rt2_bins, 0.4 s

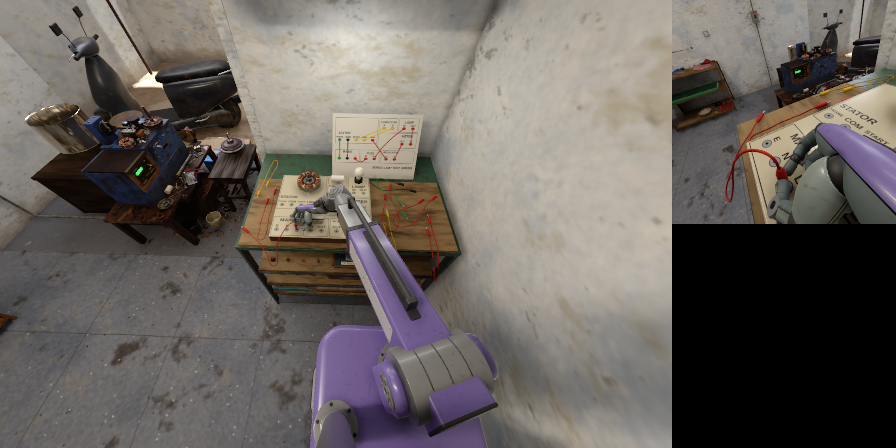R 529 353 919, -61 40 -68, 64 76 -12, 0, tips 18 37 104, 19 57 103, 7 33 70, -8 29 64, -17 31 56. Base. Head 2 55. Camera 28 174 1666, 58 2 -82, 4 -100 0

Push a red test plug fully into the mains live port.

0 128 128 129 128 128 128 255 127 114 137 126 139 134 128 128 128 128 128 129 127 128 128 128 128 128 128 128
